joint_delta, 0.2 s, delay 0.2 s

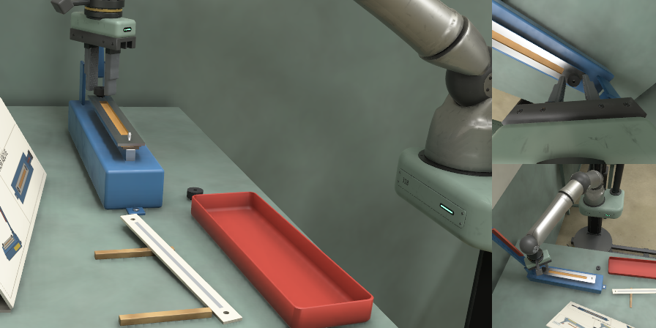R joints 2 52 -27 55 21 77 120, 691 -165 109, 0 0 -100, 59 -81 0, 34. Torso joints 444. Camera 916 1164 422, -34 -89 -31, -94 33 9

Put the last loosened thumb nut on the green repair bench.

R471515429502561510872500
